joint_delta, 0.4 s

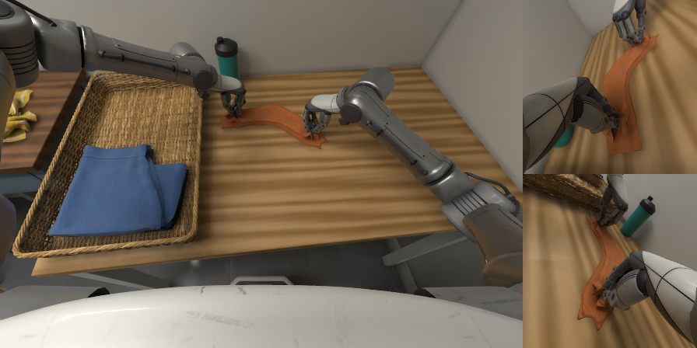R joints 32 39 -33 110 51 -72 3, 634 -169 815, 1 0 -100, 68 74 0, 0, tips 18 46 132, 25 61 135, 6 60 135, -11 56 131. L joints 85 44 -104 89 99 -22 -7, 712 90 815, 0 0 -100, -46 89 0, 0, tips 17 -41 136, 24 -55 136, 7 -54 136, -11 -52 131. Torso joints 678. Base. Head 0 58. Camera 125 0 1362, 52 0 -85, 0 -100 0

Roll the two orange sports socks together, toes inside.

R488497495505487506502500t500510496i499492497m500497499r500500500 L504498475508490524515500t503478492i497513495m499507497r500500500 B500500500
